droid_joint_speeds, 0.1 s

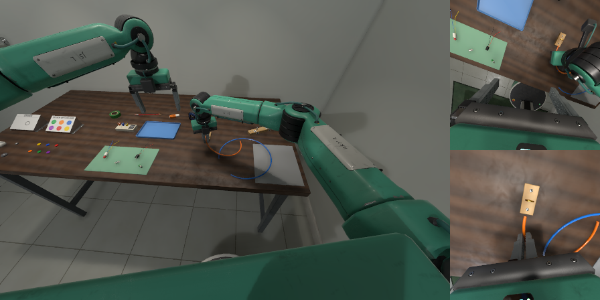R joints 83 6 -93 62 -94 84 46, 694 18 851, -1 0 -100, 17 -99 0, 5. L joints 106 33 -91 89 -77 98 -123, 625 159 1091, 0 0 -100, 0 -100 0, 110. Torso joints 592. Camera 136 -8 1381, 67 -8 -74, -12 -99 0

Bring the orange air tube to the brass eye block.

[-0.01, -0.04, 0.00, -0.09, 0.00, -0.01, -0.05, 1.00, 0.00, 0.01, 0.00, 0.00, 0.00, 0.00, 0.00, 0.00, 0.000]
